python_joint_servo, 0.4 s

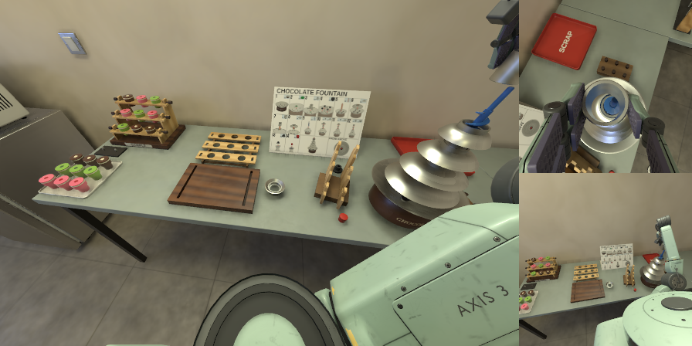R joints 69 120 -59 57 -113 113 -128, 676 -434 474, 19 -54 -82, -94 -33 0, 43. Torso joints 618. Base. Camera 236 10 550, 70 9 -71, 12 -99 0
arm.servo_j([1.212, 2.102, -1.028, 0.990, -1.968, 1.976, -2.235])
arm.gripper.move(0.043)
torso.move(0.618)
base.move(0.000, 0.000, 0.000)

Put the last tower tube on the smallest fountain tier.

arm.servo_j([1.262, 2.072, -1.019, 1.039, -1.961, 1.960, -2.232])
arm.gripper.move(0.035)
